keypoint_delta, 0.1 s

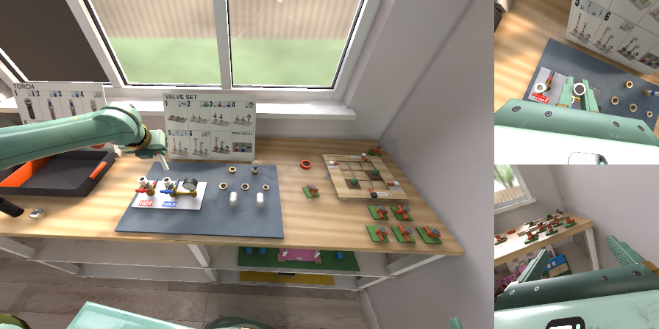R 553 564 -7, 37 7 93, 93 3 -37, 110. L -296 386 437, -7 85 52, 99 0 14, 15. Camera 595, 0 71 70, 100 0 0

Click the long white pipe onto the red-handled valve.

L457490483482500499496500496
